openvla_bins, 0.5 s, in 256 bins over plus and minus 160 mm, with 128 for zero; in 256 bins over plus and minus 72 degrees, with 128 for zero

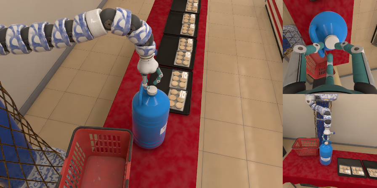R 39 -50 1053, 11 69 71, 61 52 -60, 33, tips 0 -26 145, 20 12 144, -21 13 144. Camera 1194, 2 -67 -74

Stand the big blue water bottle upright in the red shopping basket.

125 125 124 124 124 113 83 128 126 129 133 130 130 125 130 129
